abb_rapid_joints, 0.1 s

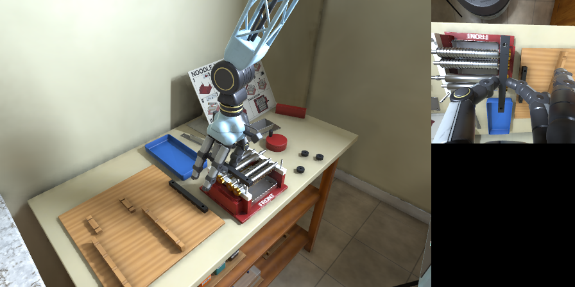R joints 0 36 4 116 1 26 -75, 644 52 149, 2 5 -100, 20 98 5, 10, tips 0 -19 175, 30 108 170, 0 15 177, -30 99 175. Torso joints 647. Base. Camera 274 586 697, 50 -64 -59, -80 -60 -3
MoveAbsJ [-0.4,36.3,4.2,116.3,0.6,26.4,-75.0], vmax, fine, tool0;
g_MoveTo 10.3;
Set_thumb [0.0,-18.7,175.2];
Set_index [30.3,108.4,170.0];
Set_middle [0.0,14.9,177.3];
Set_ring [-30.3,99.1,175.0];
Set_torso [647.2];
Set_base [0.0,0.0,0.0];

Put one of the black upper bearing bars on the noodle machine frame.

MoveAbsJ [-0.3,36.7,4.3,116.3,0.5,25.9,-75.1], vmax, fine, tool0;
g_MoveTo 0.0;
Set_thumb [0.0,-7.1,170.9];
Set_index [30.3,109.0,169.7];
Set_middle [0.0,-3.7,169.2];
Set_ring [-30.3,98.8,175.1];
Set_base [0.1,0.0,0.0];
